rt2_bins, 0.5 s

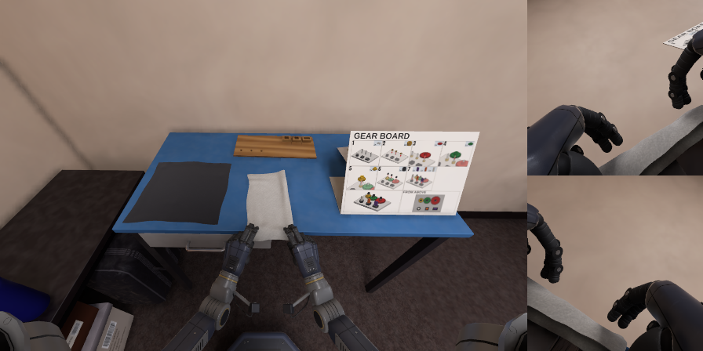R 441 -87 834, 86 30 -41, 39 13 91, 52, tips 15 14 124, 23 80 125, 6 81 126, -10 40 66, -21 39 59. L 443 38 834, 85 -33 -40, -38 14 -91, 53, tips 15 -13 125, 24 -81 126, 6 -81 125, -10 -40 66, -22 -39 60. Base. Head 0 46. Camera 112 0 1478, 70 0 -72, 0 -100 0

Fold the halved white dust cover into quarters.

0 136 129 128 128 128 128 117 128 128 128 128 128 128 128 128 128 128 128 128 128 128 128 135 126 128 128 128 128 112 128 128 128 128 128 128 128 128 128 128 128 128 128 128 128 128 128 128 128 128
